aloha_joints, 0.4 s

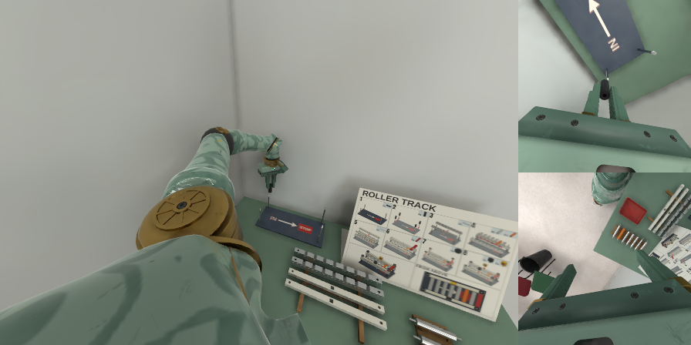R joints 144 34 -99 94 -97 133 -167, 379 -161 1356, 0 0 -100, 0 100 0, 110. L joints 103 84 -122 59 -101 83 -139, 339 703 958, 0 0 -100, -100 -4 0, 17. Torso joints 383. Base. Head 72 32. Camera 79 85 1443, 27 81 -53, 95 -31 0
[1.796, 1.466, -2.122, 1.026, -1.757, 1.454, -2.434, 0.15, 2.517, 0.595, -1.734, 1.644, -1.695, 2.329, -2.909, 1.00, 0.383, 0.000, 0.000, 0.000, 1.252, 0.553]

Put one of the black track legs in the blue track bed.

[1.777, 1.471, -2.125, 1.038, -1.741, 1.426, -2.420, 0.00, 2.517, 0.595, -1.733, 1.644, -1.695, 2.329, -2.909, 1.00, 0.383, 0.000, 0.000, 0.000, 1.251, 0.553]
